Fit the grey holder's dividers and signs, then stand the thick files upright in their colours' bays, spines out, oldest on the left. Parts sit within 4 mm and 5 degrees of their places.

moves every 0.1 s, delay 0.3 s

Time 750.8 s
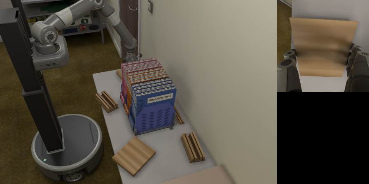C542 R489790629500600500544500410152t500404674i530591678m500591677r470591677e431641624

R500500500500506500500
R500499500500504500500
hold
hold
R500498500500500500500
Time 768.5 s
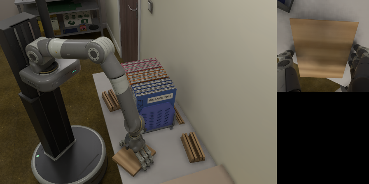C542 R499791436500600500576500435152t500395668i530603671m500602671r470602671e460637469

Rt500497499i500503499m500503499r500502499
Ri500502499m500503499
Rt500503502i500498502m500497502r500495503
Rt500507504i500495503m500494503
Rt500508504i500495503m500494503r500495503
Rt500506503i500494503m500495503r500495503
Rt500501500i500495503
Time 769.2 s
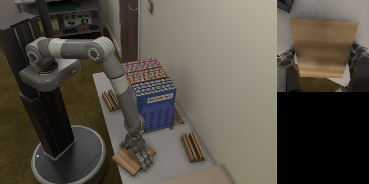C542 R499791436500600500576500435152t500398671i530600672m500600673r470599673e460637469

Rt500497498m500497502r500495502
Ri500500501m500501500r500501500
Rt500506503i500498501m500497501r500497501
Rt500515507i500492502m500492503r500492503
Rt500522509i500488504m500488504r500487505
hold
Rt500522508i500488505m500487505r500486505
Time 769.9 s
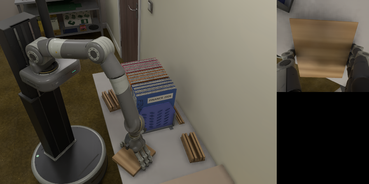C542 R499791436500600500576500435152t500402672i530594676m500594676r470594676e460637469

hold
hold
R505499499499504500500
R511497498499508500500
R518496497500512500500
R522497496500515500500
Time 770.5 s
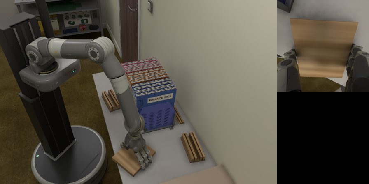C542 R499791436500600500575500434152t500404674i530592677m500591677r470591677e460637469

R523497495499517500500
R524495495499516499500
R524495496500516499500
R522496496500516500500
R519497497499513500500
